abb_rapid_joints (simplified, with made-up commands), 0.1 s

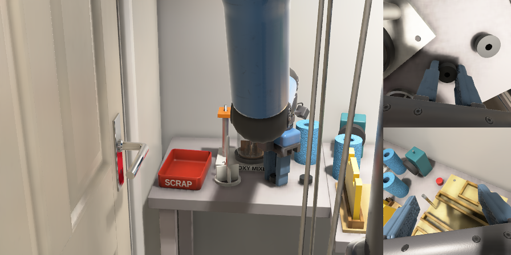R joints 19 6 103 42 -79 125, 580 -234 196, 60 49 -63, 63 -78 -1, 94. L joints -6 15 73 0 -87 138, 521 171 11, 0 0 -100, -75 -67 0, 28. Torso joints 816. Base. Camera -775 181 666, 91 13 -38, 13 -99 -1
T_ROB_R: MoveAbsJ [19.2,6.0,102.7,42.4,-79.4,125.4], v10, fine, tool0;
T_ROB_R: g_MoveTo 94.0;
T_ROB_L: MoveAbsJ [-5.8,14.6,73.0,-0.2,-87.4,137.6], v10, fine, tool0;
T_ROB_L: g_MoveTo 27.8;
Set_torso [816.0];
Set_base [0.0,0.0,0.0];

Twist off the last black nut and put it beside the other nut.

T_ROB_L: MoveAbsJ [-5.8,14.7,72.7,-0.1,-87.5,137.6], v20, fine, tool0;
T_ROB_L: g_MoveTo 59.8;
Set_base [0.1,0.0,0.0];
